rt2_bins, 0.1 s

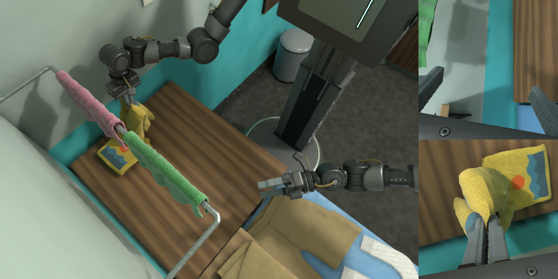R 626 -429 1011, 10 6 -99, 99 0 10, 4. L 553 145 1004, 76 -61 -21, -17 12 -98, 110. Base. Camera 854 218 1882, -32 -33 -89, -68 73 -2

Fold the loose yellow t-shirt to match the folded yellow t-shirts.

0 125 130 128 127 126 128 255 128 128 128 128 128 128 0 128 128 128
